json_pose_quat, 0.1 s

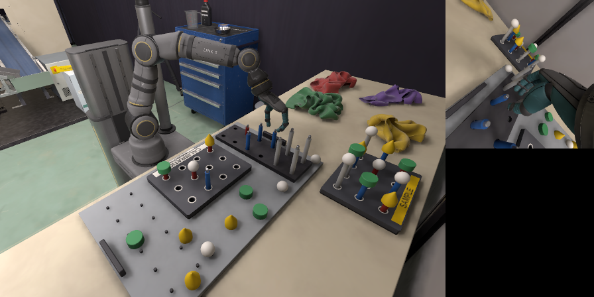R 466 261 118, -1 0 -100, 100 8 -1, 27, tips 12 20 105, 20 59 105, 5 59 105. Base. Camera 799 -297 514, -57 55 -61, 70 71 -1
{"arm": {"position": [0.466, 0.261, 0.118], "rotation": [0.001, -0.678, -0.735, 0.004], "gripper": 0.027, "thumb": [0.012, 0.020, 0.105], "index": [0.020, 0.059, 0.105], "middle": [0.005, 0.059, 0.105]}, "base": [0.000, 0.000, 0.000]}

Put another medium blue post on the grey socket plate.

{"arm": {"position": [0.466, 0.271, 0.113], "rotation": [0.002, -0.678, -0.735, 0.001], "thumb": [0.012, 0.019, 0.105]}}
